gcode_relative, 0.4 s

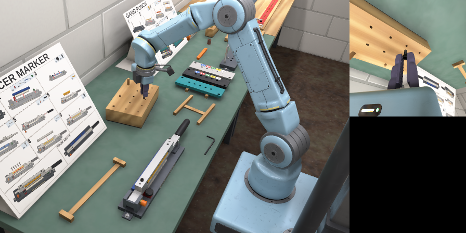R 577 -84 974, 0 0 -100, -81 58 0, 9. Base. Camera 85 862 1717, 28 -73 -62, -90 -42 9

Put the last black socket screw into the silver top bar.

G91 G1 X-38.6 Y34.6 Z2.4 A0.1 B0.1 C39.4 S0.0
